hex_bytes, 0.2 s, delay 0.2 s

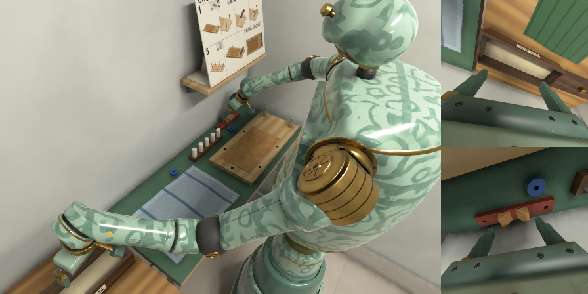R 99 822 1182, -35 90 26, -58 0 -81, 86. L -302 702 330, -23 97 10, -38 1 -92, 110. Base. Camera 882, 4 67 74, 100 -6 0

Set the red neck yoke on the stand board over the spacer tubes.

8357F7887800800800376800800800800800800000800800800
